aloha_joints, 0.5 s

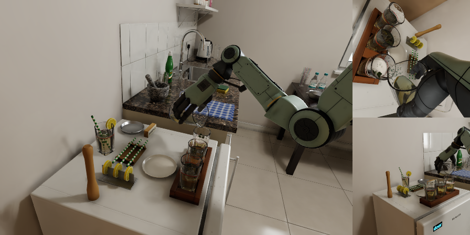R joints 43 13 101 32 -95 -103, 532 -285 173, 29 -37 -88, 53 83 -18, 91, tips 20 5 149, 28 117 151, 5 112 150, -16 111 146. Torso joints 825. Camera 407 459 527, 22 -87 -45, -95 -29 9
[0.745, 0.226, 1.762, 0.553, -1.650, -1.802, 0.79, 0.020, 0.005, 0.149, 0.028, 0.117, 0.151, 0.005, 0.112, 0.150, -0.016, 0.111, 0.146, 0.825]

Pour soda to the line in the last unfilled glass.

[0.746, 0.222, 1.771, 0.555, -1.650, -1.803, 0.66, 0.022, 0.042, 0.145, 0.029, 0.107, 0.153, 0.004, 0.099, 0.150, -0.016, 0.111, 0.146, 0.825]
